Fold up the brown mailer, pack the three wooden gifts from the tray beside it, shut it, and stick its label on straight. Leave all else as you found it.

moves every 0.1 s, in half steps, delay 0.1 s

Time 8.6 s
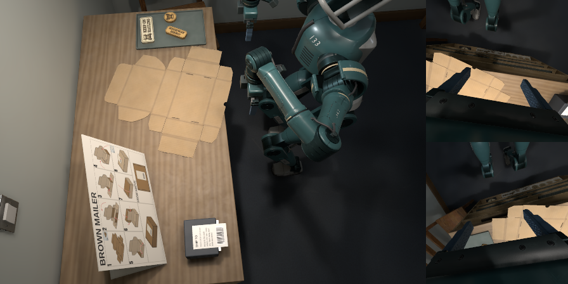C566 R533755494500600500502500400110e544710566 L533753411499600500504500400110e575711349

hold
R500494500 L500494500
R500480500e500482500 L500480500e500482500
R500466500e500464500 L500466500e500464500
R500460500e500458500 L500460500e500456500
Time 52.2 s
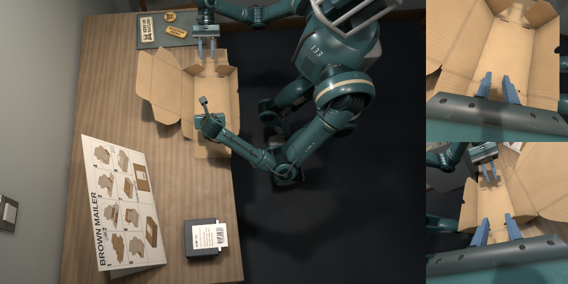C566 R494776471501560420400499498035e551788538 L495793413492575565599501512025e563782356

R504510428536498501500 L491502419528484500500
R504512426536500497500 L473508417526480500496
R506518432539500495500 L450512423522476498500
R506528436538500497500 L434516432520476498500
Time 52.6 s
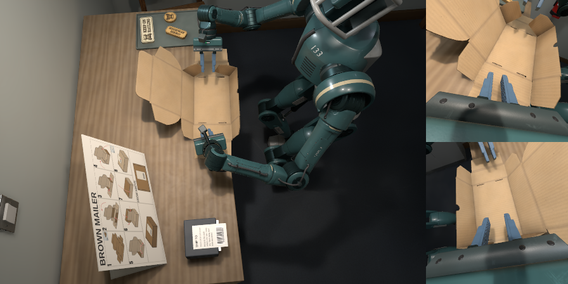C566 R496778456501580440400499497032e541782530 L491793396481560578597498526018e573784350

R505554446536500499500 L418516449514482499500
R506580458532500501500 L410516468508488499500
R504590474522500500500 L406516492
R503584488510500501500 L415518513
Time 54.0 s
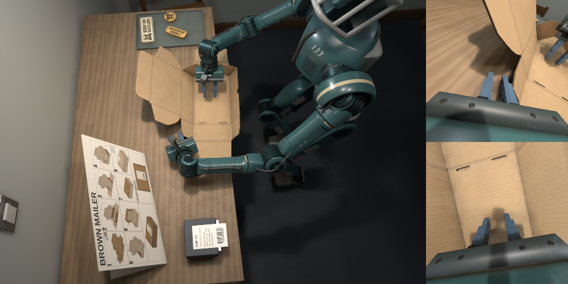C566 R496802445500594465400499497031e539782518 L464801398472553580593493537018e553777363

hold
hold
hold
L512486499507512491500
L528472498512524483506
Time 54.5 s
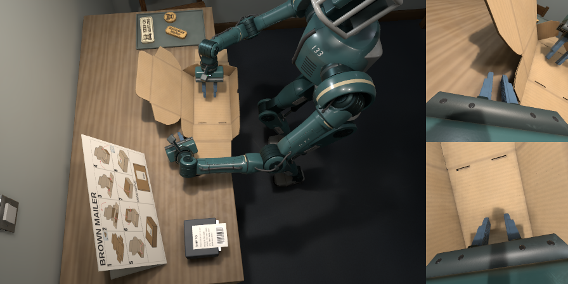C566 R496802445500594465400499497031e539782518 L463801398472553580593493537018e553777363

L534472501511530485500
L538482507511532491512
L537488513512532497500
L532494519514528501514
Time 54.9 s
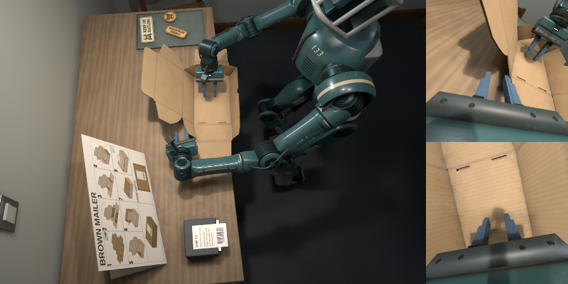C566 R496802445500594465400499497031e539782518 L471795398494547588597482516032e547770364

L524498526514516497500
L519502532513504491507
L518502544515498487500
L520504552519496488492
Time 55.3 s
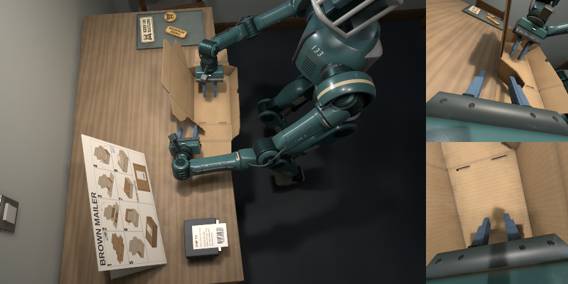C566 R496802445500594465400499497031e539782518 L477794404507538592598478502050e547771367

L509506553517494491500
L500506550514496497486
L493504539512498501500
L489504529508498501485
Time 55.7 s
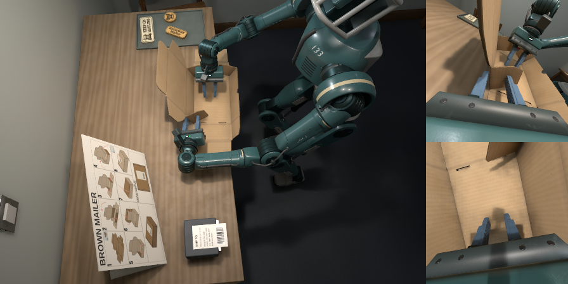C566 R496802445500594465400499497031e539782518 L480794415506525597596472502034e551779371

L486502521
L486500517502498500486
L487498513504498500500
L487498509
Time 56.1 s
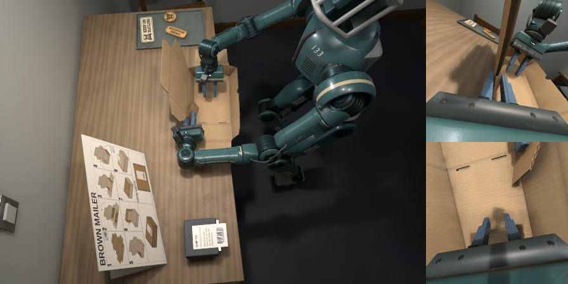C566 R496802445500594465400499497031e538782518 L478794420504521598596473502011e550780374

L490500505500500500497
L492500505500500500508
L496500502
L502504496498498502517
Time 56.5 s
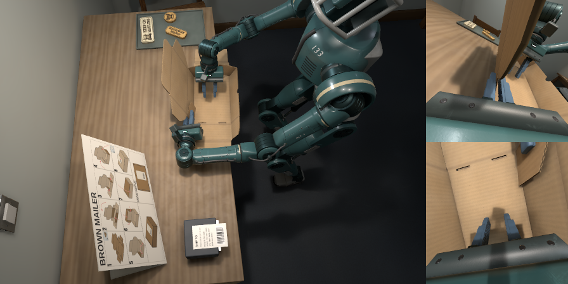C566 R496802445500594465400499497031e539782518 L477794421505520598596472501011e548778375

L507506489496500500500
L509506485496500500513
L508506483496500500500
L506504478496502500511
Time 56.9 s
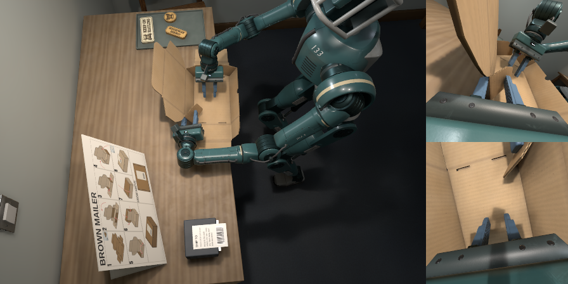C566 R496802445500594465400499497031e539782518 L478794420505522597596473502037e550780374

L505500470494502499500
L506498458490502499500
L504494432490502501500
L506492410492502505490
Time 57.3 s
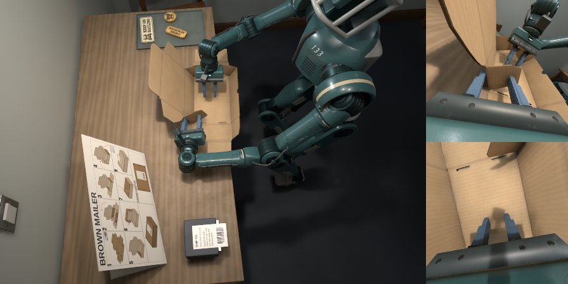C566 R496802445500594465400499497031e539782518 L480794413506527596596472502049e551779370

L534496413489502515500e535500443
L564500429486502523483e574532434
L585504447484502527500e598544436
L594502460486502527489e610532431
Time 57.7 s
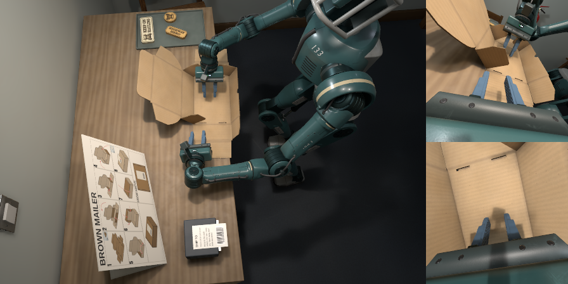C566 R496802445500594465400499497031e539782518 L488792395503536593599483503030e559780358

L597502472488504525500e612518438
L598502478490504521497
L602504487493502513500
L600506499497502508500
